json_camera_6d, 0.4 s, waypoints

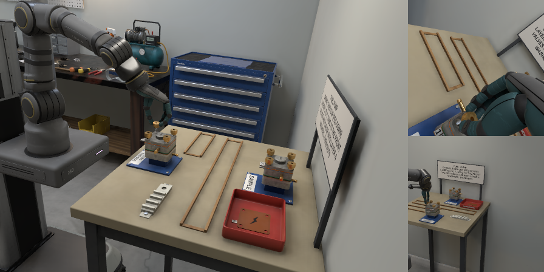R -137 -42 837, -10 91 39, 99 3 17, 11, tips 13 27 104, 17 50 105, 3 52 105. Base. Camera 420, 9 -92 -39
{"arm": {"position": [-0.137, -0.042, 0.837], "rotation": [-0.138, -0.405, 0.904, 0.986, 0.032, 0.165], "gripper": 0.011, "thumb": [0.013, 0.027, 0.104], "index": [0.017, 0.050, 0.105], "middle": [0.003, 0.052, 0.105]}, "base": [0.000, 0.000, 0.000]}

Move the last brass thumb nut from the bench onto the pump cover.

{"arm": {"position": [-0.137, -0.038, 0.842], "rotation": [-0.138, -0.404, 0.904, 0.986, 0.032, 0.165], "gripper": 0.000, "thumb": [0.014, 0.037, 0.101], "index": [0.017, 0.044, 0.103], "middle": [0.003, 0.047, 0.103]}, "base": [0.000, 0.000, 0.000]}
